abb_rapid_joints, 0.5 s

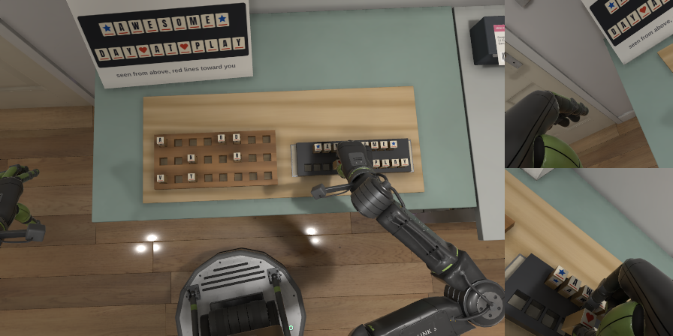R joints 71 82 -63 121 64 -74 50, 446 -369 86, 0 0 -100, 99 -17 0, 5, tips 15 32 124, 16 59 125, 7 45 63, -10 43 56, -22 42 51. L joints 95 63 -59 106 77 -96 38, 481 312 244, 0 0 -100, -100 0 0, 96, tips 15 12 123, 21 -106 124, 4 -106 125, -13 -107 122, -28 -104 102. Torso joints 292. Base. Camera 329 -125 1060, 15 -3 -99, -20 -98 -1
T_ROB_R: MoveAbsJ [71.3,82.1,-63.4,121.3,64.0,-73.7,50.3], vmax, fine, tool0;
T_ROB_R: g_MoveTo 5.2;
T_ROB_R: Set_thumb [15.0,31.9,124.0];
T_ROB_R: Set_index [15.6,59.4,125.4];
T_ROB_R: Set_middle [6.5,44.8,63.1];
T_ROB_R: Set_ring [-10.1,43.3,55.8];
T_ROB_R: Set_little [-21.8,41.7,50.9];
T_ROB_L: MoveAbsJ [95.1,62.8,-58.8,105.7,77.1,-96.0,38.4], vmax, fine, tool0;
T_ROB_L: g_MoveTo 96.0;
T_ROB_L: Set_thumb [15.1,12.0,123.1];
T_ROB_L: Set_index [21.1,-105.6,124.2];
T_ROB_L: Set_middle [4.0,-106.2,125.3];
T_ROB_L: Set_ring [-12.5,-106.9,121.5];
T_ROB_L: Set_little [-28.1,-104.4,102.2];
Set_torso [291.8];
Set_base [0.0,0.0,0.0];

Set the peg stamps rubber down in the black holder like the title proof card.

T_ROB_R: MoveAbsJ [69.7,82.5,-64.3,121.6,62.4,-71.7,51.1], vmax, fine, tool0;
T_ROB_R: g_MoveTo 0.0;
T_ROB_R: Set_thumb [16.1,46.7,119.7];
T_ROB_R: Set_index [17.9,45.3,120.4];
T_ROB_R: Set_middle [6.5,44.3,63.3];
T_ROB_R: Set_ring [-10.3,43.6,55.6];
T_ROB_R: Set_little [-21.4,41.7,50.9];
